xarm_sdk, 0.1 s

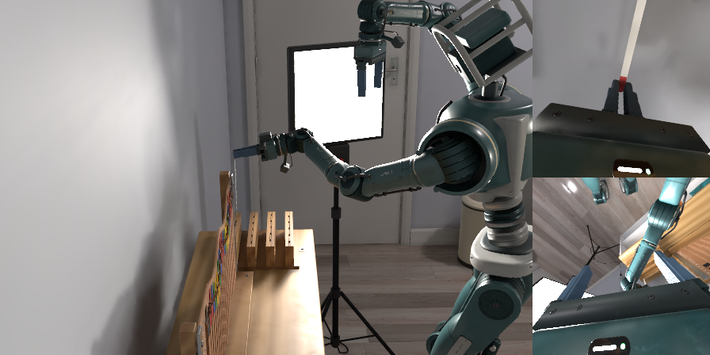R 353 -6 427, 0 0 -100, 0 100 0, 110. L 744 77 207, 86 47 -17, -48 88 0, 10. Base. Camera -302 1728 849, 47 -81 -35, -87 -49 -3
right.set_servo_cartesian([352.6, -5.7, 426.7, 179.9, 0.0, 179.9])
right.set_gripper_position(850)
left.set_servo_cartesian([744.4, 77.1, 206.8, 179.1, 80.0, -152.2])
left.set_gripper_position(76)
base.move(0.0, 0.0, 0.0)

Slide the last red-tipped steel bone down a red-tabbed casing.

right.set_servo_cartesian([352.5, -5.8, 427.1, 179.9, 0.0, 179.9])
left.set_servo_cartesian([743.9, 76.6, 256.7, 179.5, 80.0, -151.8])
left.set_gripper_position(0)
base.move(0.1, 0.0, 0.0)
